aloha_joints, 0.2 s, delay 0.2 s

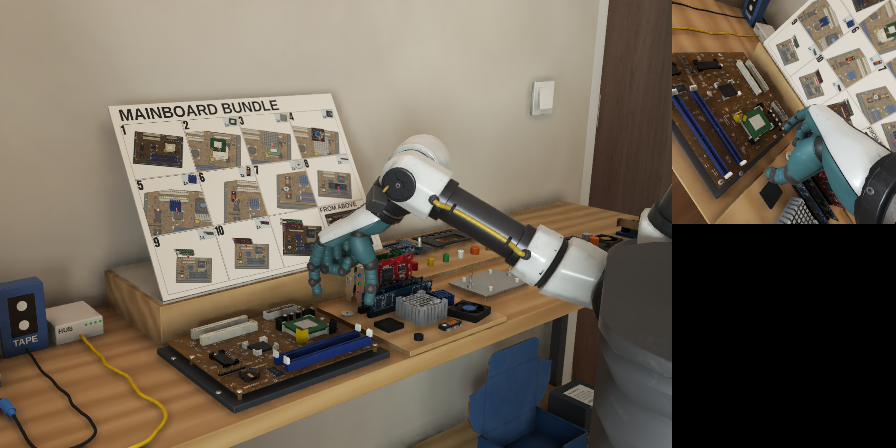R joints 14 12 104 7 -80 6, 510 -304 69, 1 -4 -100, 100 -7 1, 45, tips 15 6 125, 15 90 125, 6 43 74, -10 40 66, -21 39 60. Torso joints 383. Base. Camera 155 618 432, 36 -90 -26, -93 -37 1
[0.253, 0.207, 1.814, 0.117, -1.394, 0.097, 0.47, 0.015, 0.006, 0.125, 0.015, 0.090, 0.125, 0.006, 0.043, 0.074, -0.010, 0.040, 0.066, -0.021, 0.039, 0.060, 0.383, 0.000, 0.000, 0.000]

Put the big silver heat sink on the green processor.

[0.129, 0.612, 1.896, 0.772, -1.302, -0.216, 0.46, 0.015, 0.006, 0.125, 0.015, 0.087, 0.125, 0.006, 0.043, 0.073, -0.010, 0.040, 0.065, -0.021, 0.039, 0.060, 0.383, 0.000, 0.000, 0.000]
